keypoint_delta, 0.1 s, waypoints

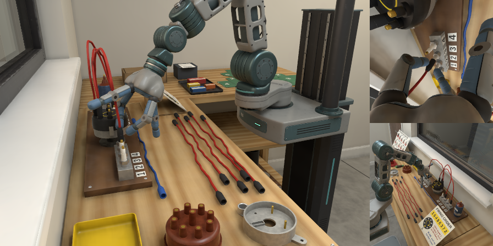R -162 305 775, -46 81 -36, 72 11 -69, 22, tips 0 -20 158, 124 0 138, 0 21 157, -124 0 138. Base. Camera 1283, -1 36 93, 100 2 0

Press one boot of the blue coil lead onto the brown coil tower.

R520476521524520520518519527t500500500i501500500m500500501r499500499 B500500499
